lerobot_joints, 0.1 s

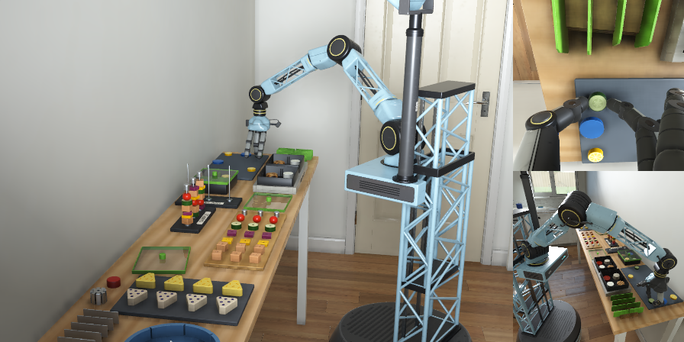R joints 26 51 32 80 -27 58 -104, 840 -78 914, -1 3 -100, -43 90 3, 30, tips 0 -29 175, 30 117 164, 0 24 178, -30 115 164. Torso joints 476. Base. Camera -1099 2315 1688, 61 -75 -27, -77 -63 0
{"j1.pos": 25.7, "j2.pos": 50.5, "j3.pos": 32.3, "j4.pos": 80.2, "j5.pos": -26.9, "j6.pos": 57.8, "j7.pos": -104.0, "grip.pos": 20, "thumb_x.pos": 0.0, "thumb_y.pos": -29.3, "thumb_z.pos": 175.5, "index_x.pos": 30.3, "index_y.pos": 117.1, "index_z.pos": 163.6, "middle_x.pos": 0.0, "middle_y.pos": 24.3, "middle_z.pos": 177.6, "ring_x.pos": -30.3, "ring_y.pos": 115.1, "ring_z.pos": 164.4, "t1.pos": 476.4, "forward.pos": 0.0, "left.pos": 0.0, "turn_left.pos": 0.0}

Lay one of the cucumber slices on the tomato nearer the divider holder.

{"j1.pos": 25.8, "j2.pos": 50.8, "j3.pos": 32.4, "j4.pos": 80.1, "j5.pos": -26.7, "j6.pos": 57.9, "j7.pos": -104.2, "grip.pos": 10, "thumb_x.pos": 0.0, "thumb_y.pos": -25.3, "thumb_z.pos": 174.7, "index_x.pos": 30.3, "index_y.pos": 114.8, "index_z.pos": 165.5, "middle_x.pos": 0.0, "middle_y.pos": 19.5, "middle_z.pos": 176.8, "ring_x.pos": -30.3, "ring_y.pos": 107.1, "ring_z.pos": 169.4, "t1.pos": 476.3, "forward.pos": 0.1, "left.pos": 0.0, "turn_left.pos": 0.0}
